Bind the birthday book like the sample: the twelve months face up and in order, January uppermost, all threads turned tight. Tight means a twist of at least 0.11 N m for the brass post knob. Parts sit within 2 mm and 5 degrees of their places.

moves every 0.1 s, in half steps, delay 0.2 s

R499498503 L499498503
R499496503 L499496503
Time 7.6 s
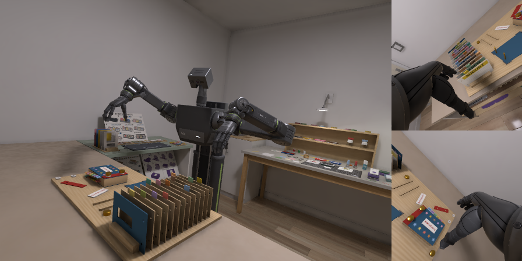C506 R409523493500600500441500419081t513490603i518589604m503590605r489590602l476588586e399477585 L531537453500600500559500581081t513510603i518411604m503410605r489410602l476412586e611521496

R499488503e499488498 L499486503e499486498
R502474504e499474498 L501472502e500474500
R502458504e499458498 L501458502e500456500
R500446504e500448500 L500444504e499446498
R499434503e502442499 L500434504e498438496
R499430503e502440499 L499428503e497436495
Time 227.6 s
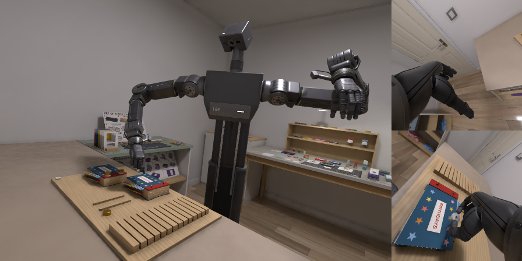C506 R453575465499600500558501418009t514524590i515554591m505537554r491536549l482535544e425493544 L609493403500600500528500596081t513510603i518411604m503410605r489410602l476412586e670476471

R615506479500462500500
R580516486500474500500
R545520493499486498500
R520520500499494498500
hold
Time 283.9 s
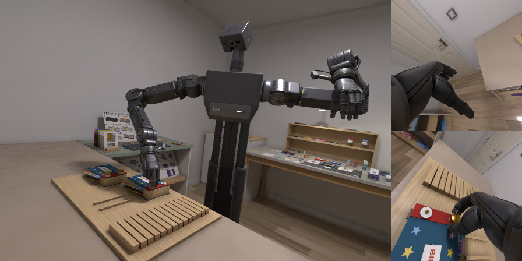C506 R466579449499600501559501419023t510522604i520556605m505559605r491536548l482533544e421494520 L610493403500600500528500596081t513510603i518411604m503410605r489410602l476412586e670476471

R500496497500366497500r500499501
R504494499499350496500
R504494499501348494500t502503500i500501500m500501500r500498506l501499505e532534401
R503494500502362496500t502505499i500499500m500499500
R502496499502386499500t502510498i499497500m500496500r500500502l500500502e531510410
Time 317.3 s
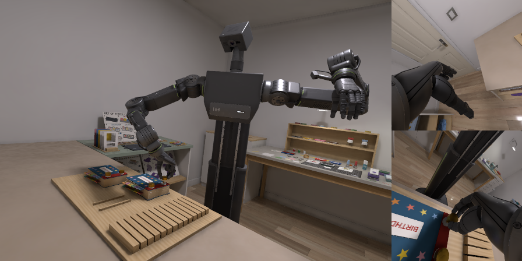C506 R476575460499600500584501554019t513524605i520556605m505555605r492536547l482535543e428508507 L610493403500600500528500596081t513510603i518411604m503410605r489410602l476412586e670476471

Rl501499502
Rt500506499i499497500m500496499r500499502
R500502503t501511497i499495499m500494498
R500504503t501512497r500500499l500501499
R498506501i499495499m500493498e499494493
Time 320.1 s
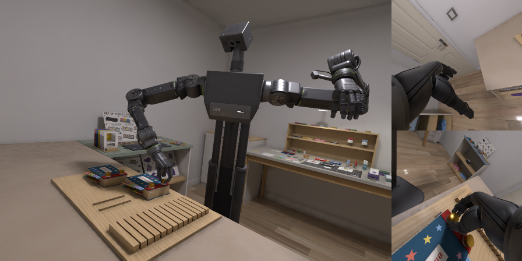C506 R475579460498600501583502444018t512525604i519557605m505556606r491536547l482535543e422496526 L610493403500600500528500596081t513510603i518411604m503410605r489410602l476412586e670476471

R502500503496626498500t502507499i499494499m500493498
R501498502496640501500t503507498i499496499m500494498
R500498500496648501500t503506498
R498498501497648502500t503505499i499498500m500496499
R498498501497624502500t501502500i500499500m500498500
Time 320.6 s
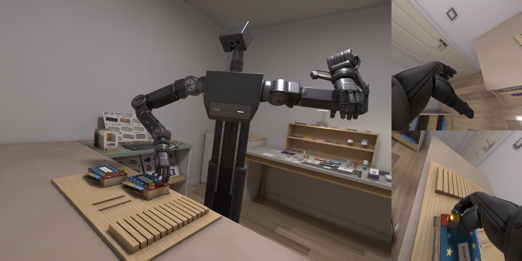C506 R476579461500600502510502401019t512524604i520555605m505555606r491536547l482535543e431511540 L609493403500600500528500596081t513510603i518411604m503410605r489410602l476412586e670476471

R500498503497592502500t499500500i501500500m500501500
R500498503498532504500t499499500i500501500m500501500
R498500504500474503500t500499500i500502500m500502500
R497500502501418502500t500498500i500503500m500502500
R497500502500380500500
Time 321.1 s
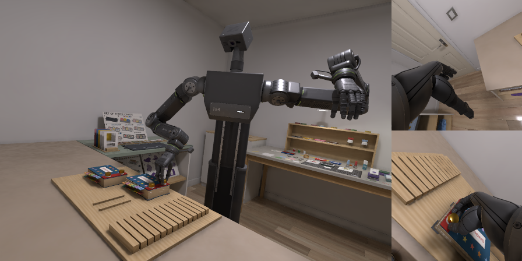C506 R476579460500600500447500415022t511522605i520557605m505557606r491536547l482535543e445526543 L610493403500600500528500596081t513510603i518411604m503410605r489410602l476412586e670476471

R498498504502358499500t500498500i500501500r500499501l500500501
R496496505500352497500m500501499r500499504l500499503
R494494505500360497500t501499500m500500499r500499503l500499502
R490494500498374497500l501498503
R490494497498384497500r500500502
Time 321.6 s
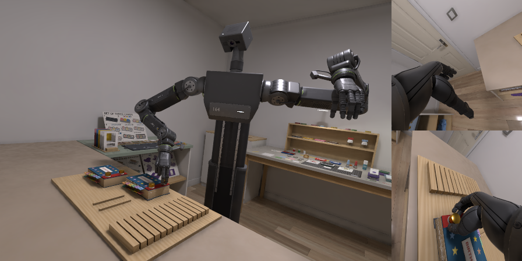C506 R477579461498600502532502405026t512520605i520559605m505559606r491535550l482534545e426503535 L609493403500600500528500596081t513510603i518411604m503410605r489410602l476412586e670476471

R492494496498384497500l501499502
R498494497498376497500e499506433
R500494497499364496500i500499500r500500502
R503494498501352494500t500501500r500499503l500501502
R504494499502356496500t500502500
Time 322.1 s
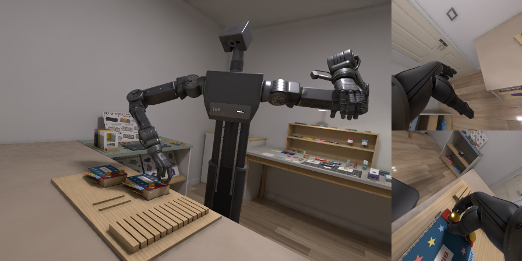C506 R475579461498600500593502463027t512520605i520560606m505559605r491535552l482532548e423499522 L610493403500600500528500596081t513510603i518411604m503410605r489410602l476412586e670476471

R503494500502372496500t501507499i499496499m500497499r500499501e525530405
R503496500502412499500t501512497i499494498m500494498r500500498l500500498
R500496500501462502500t501515496i499493498m500493498
R501498502501520502500r500500497l501500498
R500498503500570500500i500493498m500494498l501501498
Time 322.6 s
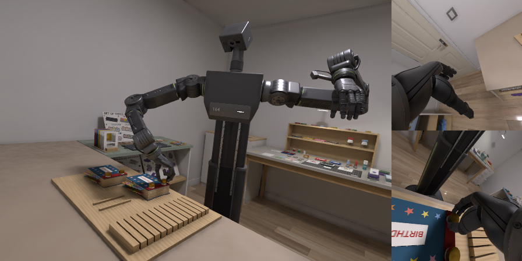C506 R475579460501600499588500547019t514525604i519557605m505557605r492534554l482533548e427505507 L610493403500600500528500596081t513510603i518411604m503410605r489410602l476412586e670476471

R500498503500610500500i499493499r500500498
R498500504500636500500m500493498r500500498l500500498
R500498503500640500500t501513496i499494499r500500498l500500498
R498500501497634500500
R500498503496624498500i499493498r500501498l500501498
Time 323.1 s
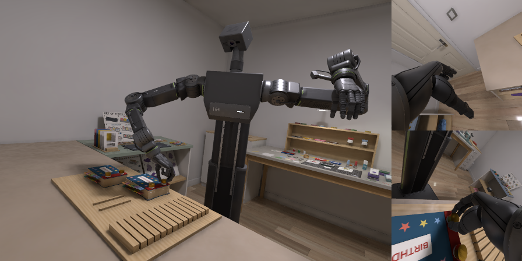C506 R475579461499600501599501489018t512525604i520556605m505557605r492534551l482534545e423500520 L610493403500600500528500596081t513510603i518411604m503410605r489410602l476412586e670476471

R502498503498616497500e507506568
R505498504496614495500
R504498502498618497500
R503498500496632501500t503512496r500501499e554584577
R500498500497644502500
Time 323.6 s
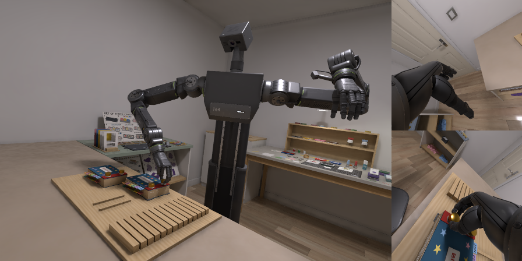C506 R476579461500600502556502417018t511526604i520556605m505557605r492535548l482535543e424501533 L609493403500600500528500596081t513510603i518411604m503410605r489410602l476412586e670476471

R497498500495650504500
R497498500497642502500t503508498i500496499m500495498
R497498502497612502500t500502500i500499500m500499500
R497498502500570503500t498500500i500501500m500501500
R497498502500508503500t499499500i499501500m500502500
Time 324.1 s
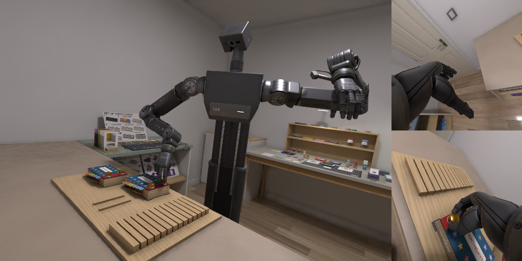C506 R476579460501600501463501407019t513525604i520556605m505557605r492535547l482535543e444525544 L610493403500600500528500596081t513510603i518411604m503410605r489410602l476412586e670476471

R497500502500452503500i499501500
R497500502498400501500
R498500504500368500500m500499500
R498498504502352499500m500499500
R496496505502352499500
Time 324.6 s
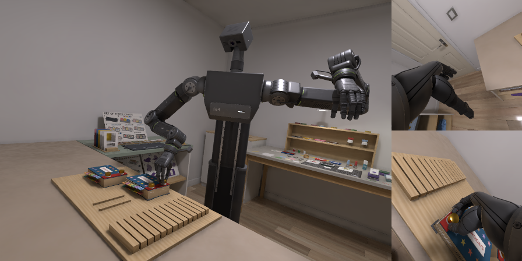C506 R476579460499600500477500403023t511523604i519558605m505559605r492535547l482535543e436517543 L610493403500600500528500596081t513510603i518411604m503410605r489410602l476412586e670476471

R492494503499366498500
R490494500498380497500
R490494497498386497500
R493496498498380497500
R498494497499370496500e502516430
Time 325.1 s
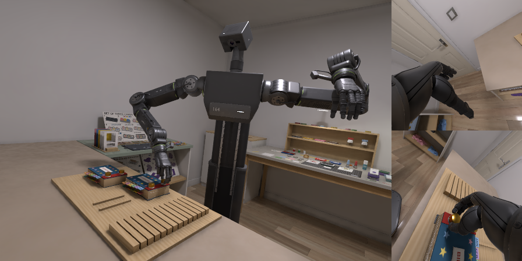C506 R476579461498600501568502427022t511523604i519558605m505559605r492535547l482535543e423498529 L610493403500600500528500596081t513510603i518411604m503410605r489410602l476412586e670476471

R502494499501358494500i500498499
R502494499502352496500t501501501i500499500r500498508l500498507
R503494500500362497500t502503499i500497499m500497499
R503496500502382499500t502508498i500495499m500495498r500500504l500499504e523522409
R502496499502422499500t501513496i500493499m500493498r500501498l501501498
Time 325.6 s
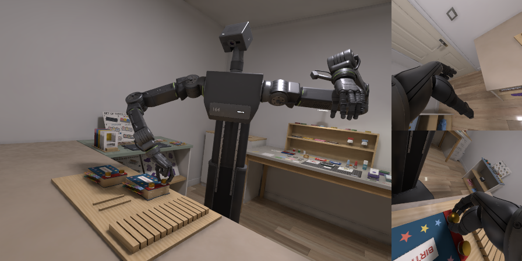C506 R475579460499600499599501512022t512524605i520558605m505559605r492534552l482533547e425504514 L610493403500600500528500596081t513510603i518411604m503410605r489410602l476412586e670476471

Rt500514496l501501498
Rm500494498r500500498l501501498
R500498503t499514496i499494498m500493498r500500498l500500498
Ri499493498r500500498l500500498
Rr500500498l500500498
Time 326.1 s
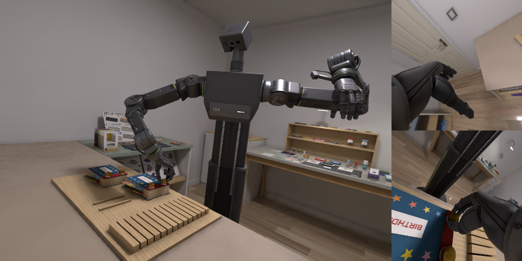C506 R475579460500600500585500553018t514525604i520556605m505557605r492534552l483534547e427505506 L610493403500600500528500596081t513510603i518411604m503410605r489410602l476412586e670476471

R501498502500504500500
R502498503498514501500r499500498l500501498
R501498504498540501500
R501498504498574501500
R501498504500608500500t500513496i499495499r500501499l500501499
